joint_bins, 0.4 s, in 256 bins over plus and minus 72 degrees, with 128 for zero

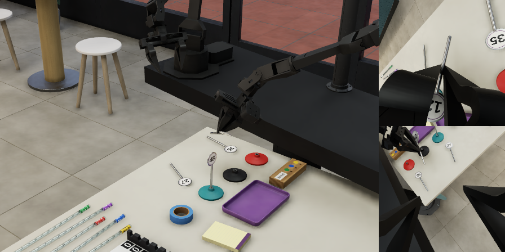R joints 20 -14 128 37 48 112, 339 -269 977, 18 54 -82, 93 -37 -4, 66. L joints 65 34 85 -28 34 138, 353 -30 857, 44 -32 -84, -67 51 -55, 5. Camera 1438 1000 1675, -60 -64 -47, -73 68 1

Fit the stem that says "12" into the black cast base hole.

128 128 128 128 128 128 255 130 116 152 82 118 123 0
